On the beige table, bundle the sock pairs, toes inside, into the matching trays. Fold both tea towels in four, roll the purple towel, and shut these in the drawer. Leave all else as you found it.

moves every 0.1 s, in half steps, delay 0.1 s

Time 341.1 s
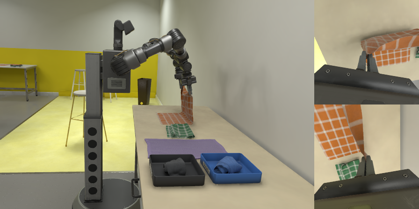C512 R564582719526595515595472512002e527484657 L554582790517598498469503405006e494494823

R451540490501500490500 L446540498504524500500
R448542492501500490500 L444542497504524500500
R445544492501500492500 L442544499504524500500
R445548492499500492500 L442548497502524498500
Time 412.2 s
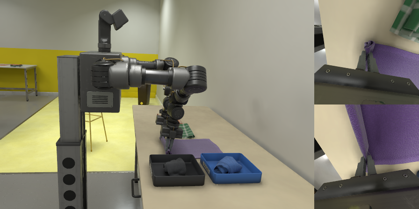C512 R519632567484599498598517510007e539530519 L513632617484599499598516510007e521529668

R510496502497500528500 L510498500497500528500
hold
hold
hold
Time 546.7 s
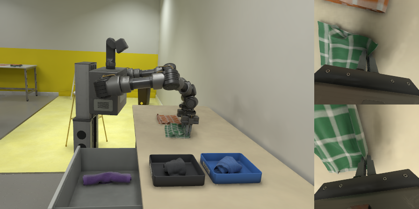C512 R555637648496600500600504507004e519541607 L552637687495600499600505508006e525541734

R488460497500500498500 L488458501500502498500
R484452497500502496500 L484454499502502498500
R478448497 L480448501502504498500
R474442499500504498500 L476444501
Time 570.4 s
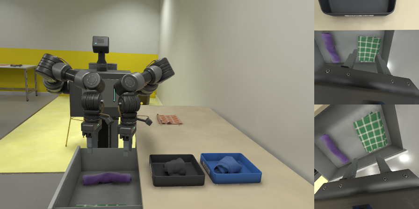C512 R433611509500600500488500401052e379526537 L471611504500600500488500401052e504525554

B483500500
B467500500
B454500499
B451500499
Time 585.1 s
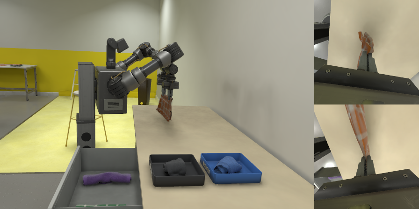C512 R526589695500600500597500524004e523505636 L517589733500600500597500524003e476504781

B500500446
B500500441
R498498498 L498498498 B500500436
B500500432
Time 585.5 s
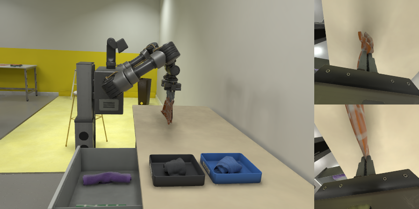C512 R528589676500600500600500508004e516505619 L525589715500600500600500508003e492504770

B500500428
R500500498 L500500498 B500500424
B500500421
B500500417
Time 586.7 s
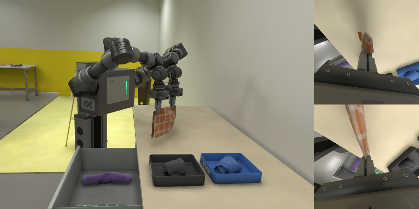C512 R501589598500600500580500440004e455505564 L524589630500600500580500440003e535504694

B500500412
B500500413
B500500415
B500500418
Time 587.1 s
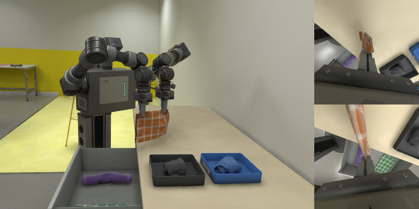C512 R479589578500600500563500422004e426505556 L510589603500600500562500422003e536504661

B500500420
B500500423
B500500428
B500500433
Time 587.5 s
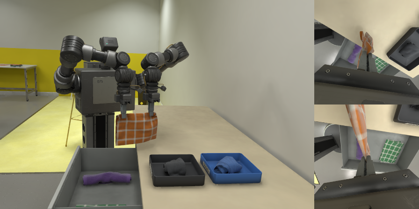C512 R455589565500600500543500410004e398505556 L491589582500600500543500410003e530504633

L501500503 B500500437
B500500440
B500500444
B500500451
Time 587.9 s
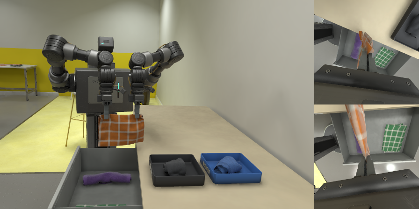C512 R435589559500600500526500404004e377505561 L473589569500600500526500403003e521504611

B500500456
B500500462
B500500468
R502500500 L502500502 B500500474
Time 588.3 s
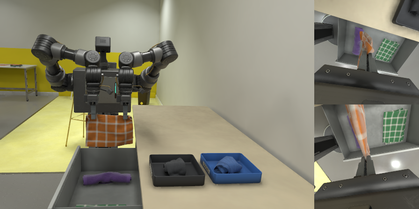C512 R421589557500600500514500401004e362505566 L460589563500600500514500401003e511504597

B500500479
B500500485
R502498502 L504498501 B500500492
B503500498
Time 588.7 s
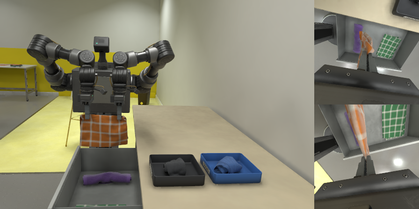C512 R415589557500600500509500400004e356505569 L454589560500600500508500400003e506504591

B513500500
R502500498 B529500500
R501504492 B544500500
B554500501
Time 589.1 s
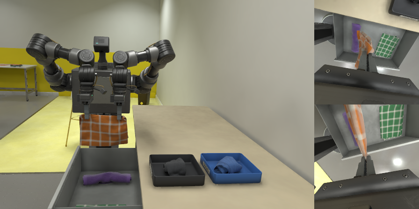C512 R416588551500600499508499400004e356505565 L455588554500600499508499400003e507504586

B558500500
B558500500
B551500500
B540500500
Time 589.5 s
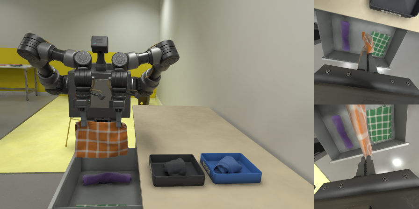C512 R419589525500600500508500400004e359505541 L458589528500600500508500400003e510504562

B525500500
hold
hold
hold
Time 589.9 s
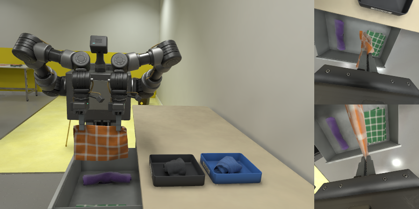C512 R420590516500600500508500400004e360505530 L459590519500600501508501400003e511504551

hold
hold
hold
hold
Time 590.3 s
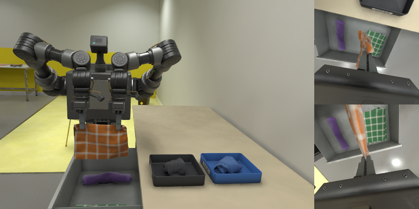C512 R420589517500600500508500400004e360505530 L459589520500600500508500400003e511504551

hold
hold
hold
hold
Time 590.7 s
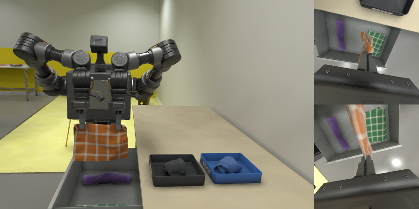C512 R420589517500600500508500400004e360505530 L459589521500600500508500400003e511504551

hold
hold
hold
hold
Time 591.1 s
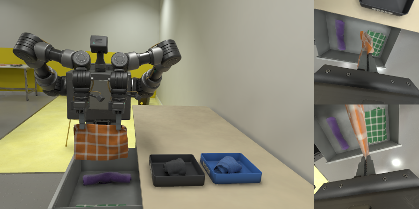C512 R420589517500600500508500400004e360505530 L459589521500600500508500400003e511504551

hold
hold
hold
hold
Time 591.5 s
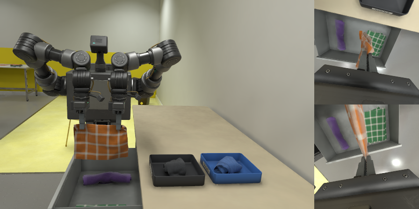C512 R420589517500600500508500400004e360505530 L459589520500600500508500400003e511504551

hold
hold
hold
hold
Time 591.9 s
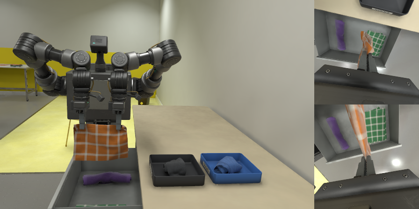C512 R420589517500600500508500400004e360505530 L459589520500600500508500400003e511504551

hold
hold
hold
hold
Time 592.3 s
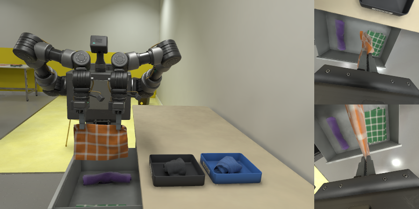C512 R420589517500600500508500400004e360505530 L459589520500600500508500400003e511504551

hold
hold
hold
hold
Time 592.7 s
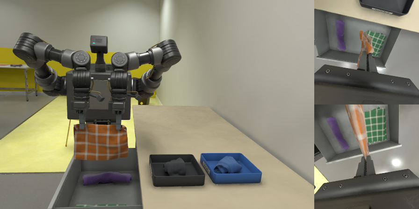C512 R420589517500600500508500400004e360505530 L459589520500600500508500400003e511504551

hold
hold
hold
hold
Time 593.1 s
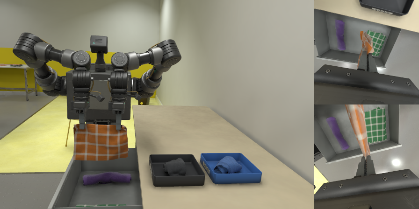C512 R420589517500600500508500400004e360505530 L459589520500600500508500400003e511504551

hold
hold
R493522523502500500500 L493522525502500500500
R487546547504498500500 L486546549504498500500
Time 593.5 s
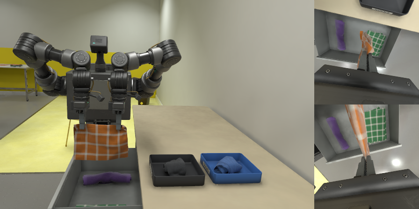C512 R420589517500600500508500400004e360505530 L459589521500600500508500400003e511504551

R483560560506498501500 L482560564506498501500
R483558558506498501500 L483558562506498501500
R486558555506498501500 L485558561506498501500
R488556553506498499500 L487558557506498501500
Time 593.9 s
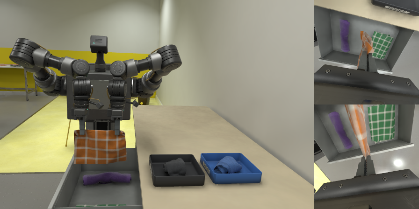C512 R416600528499600503510503401004e358510526 L455600532500600503510503401003e512510548

R490556551506498499500 L490556553506498501500e490528481
R490554549506498501500 L490554549506498501500e488530481
R492554547506498501500 L492554549506498501500
R495554546506500501500 L494554548506500501500
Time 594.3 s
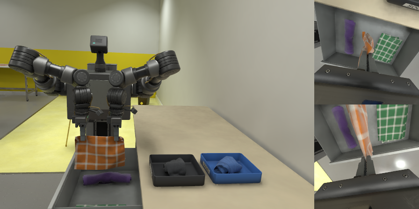C512 R414611538499600507511507401004e358518522 L453611543499600507511507401003e510516544

R495552544506500501500 L497552546506500501500
R495552544 L495552544
R495550542504500500500e521536488 L495550542506500501500
R495550540506500501500e518538488 L496550538
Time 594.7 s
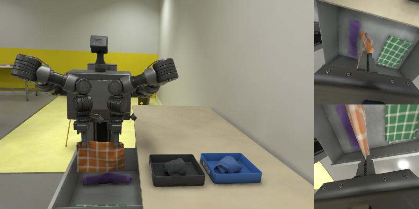C512 R413622547499600510511510401004e362526519 L452622551499600510512510401003e508524539

R496548534506500501500e517540490 L496548532506500501500
R497550528506500501500 L497550528506502501500
R497546522506500501500 L497546522506500501500
R498546518506500501500 L498546518506500501500
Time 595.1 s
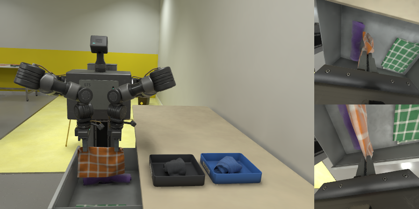C512 R413631553498599514511514402004e365534517 L452631557498599514511514402003e506533536

R498544514504500500500 L498544514
R499544510504500500500 L499546510506502501500
R500548498506500501500 L500546498508502501500
R502550486510500501500 L502548486510500501500e504542496
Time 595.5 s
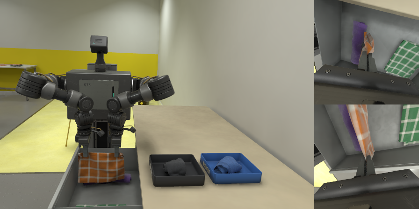C512 R412640555498599517512517402004e367543516 L451640560498598518511518402003e505542533

R501546476510500501500 L505546478508500501500
R501542474510500501500 L503544474508500501500
R503538472508500501500 L503540472508500501500
R506536468508500499500 L504536468510500501500
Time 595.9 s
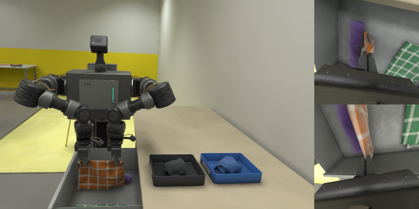C512 R413649551497597524511524404004e365551515 L452649555497597524511524403003e506550532

R504534466508500499500 L504534466510500501500
R502534466510500501500 L504534464508500501500
R502534466510500501500 L504534466508500501500
R504534466508500501500 L504534466508500501500
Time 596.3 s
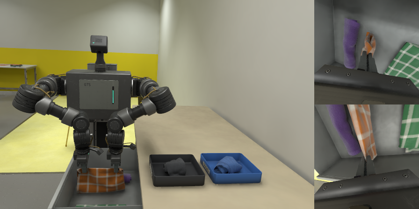C512 R414656544496595530511530405004e364557514 L453656549497596529511530405003e507556532

R504536464508500501500 L504534466508500501500
R504534464508500501500 L504536466508500501500
R504536464508502501500 L504536464508500501500
R504536464506500501500 L504536464508500501500
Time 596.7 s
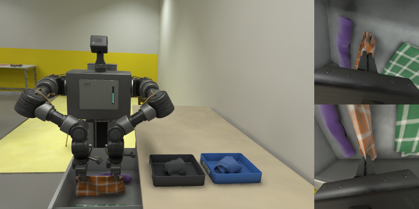C512 R414663538496593535511536407004e366562514 L453663542496594535511535407003e505561532

R504536464506500501500 L504534462506500501500
R504534464506500501500 L504534464506500501500
R506532464508500501500 L504534466508500501500
R504530466506500501500 L504530468508500501500
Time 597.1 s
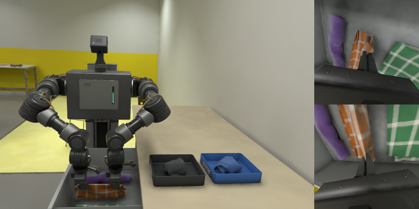C512 R415670531495592540511540409004e370567515 L454670535495592539511540409003e501566531

R504528468506500501500 L504530468506500501500
R501528470 L504526468504500500500
R503526470504500500500 L501524470
R503524470 L503522472502500500500
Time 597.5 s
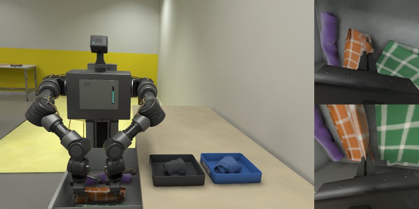C512 R416676524495590543511544411004e375572517 L455676529495590543511544411003e495571531

R503520472502500500500 L503522472502500500500
R503518476502500500500e525528513 L503520476504500500500
R502512482 L500512484
hold
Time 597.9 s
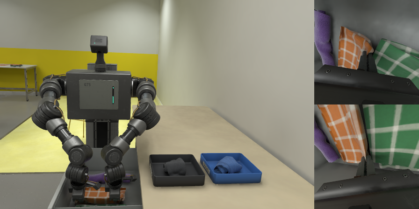C512 R417680519495589545510545411004e381577520 L455680524494589545511545412003e489575531

hold
hold
hold
hold
hold
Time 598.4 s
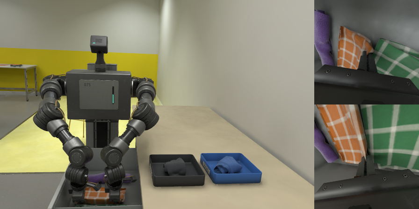C512 R417680519495589545510545411004e382578520 L456680523495589545511545412003e488576531

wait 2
R500498500500500500513 L500500498500500500514
L500498498
hold
R500500498 L500498498
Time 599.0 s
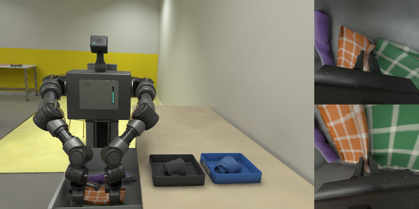C512 R417680518495589545510545411017e382578520 L456680523495589545511545411017e488576531

R502500486 L502500486e492514503
R503498474e523512511 L503498474e483518504
R504496468e527514513 L504498468498500500500e477514503
R503496470498500500500 L503496470
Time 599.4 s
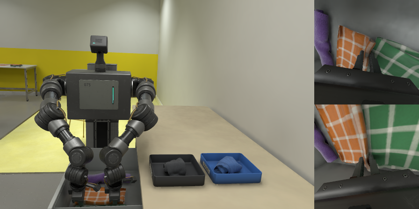C512 R417680516495589545511545411017e384579521 L456680521494589545511545412017e486578531

R503494474 L503494476
R502490480496500500503 L502490480498500500503
R500478482492500499500 L502478482492500499500
R500464484488500499505 L502464482488500499505
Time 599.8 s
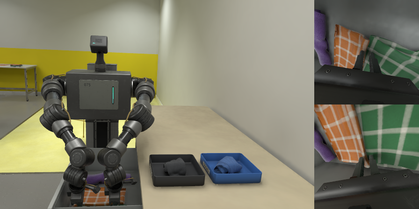C512 R418678511495590544511544411017e388579523 L457678516495590544511544411017e482578531

R500446486486500498500 L502444486484500498500
R501432490484500498503 L501432490484500498500
R501424494482500498500 L500424496482500498500
R502422500480500498500 L500422502482500498505
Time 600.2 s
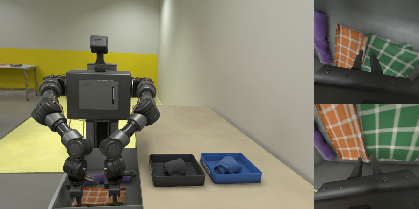C512 R418669508496593536511536407025e380570518 L457669513496593535511536407022e491569530

R499418508480500498500 L499418506480500498500
R499412512480500498505 L499414512480500498503
R498410516480500498500 L498412516480500498500e541428511
R498410518480500498500 L498410518480500498500e539426513
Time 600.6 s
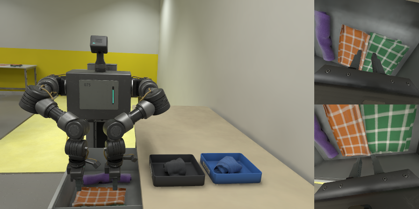C512 R418653509497597522512522403030e369556515 L457653513497597523512523403030e501557531

R498410520482500498500 L498410520480500498500e532424516
R497412522482500498504 L497410522480500498504
R497412524480500498500e480420514 L499410524480500498500
R497414526482500498500e488412519 L497414524482500498500e512418521
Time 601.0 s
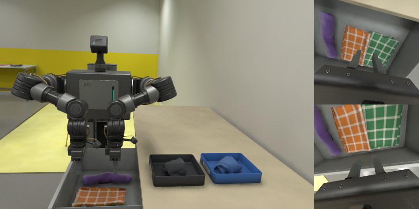C512 R417636512499600509512509401034e362543515 L456636517499600509512509401034e508542534

R496444520488500501500e496438516 L498444518e500434516
R499476510 L499476510496500500500
hold
hold
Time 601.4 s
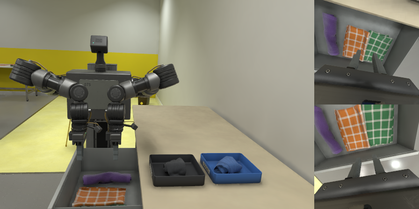C512 R417624517500600499512499401034e361531518 L456624521500600500512500401034e509530537

hold
hold
hold
R500500502 L500498502
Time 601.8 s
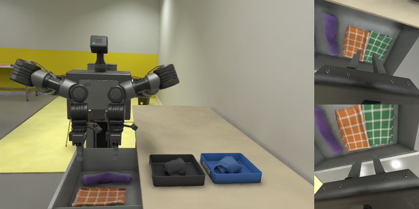C512 R417624516500600500512500401034e361531518 L456624521500600500512500401034e510530537

R500500502
hold
hold
hold
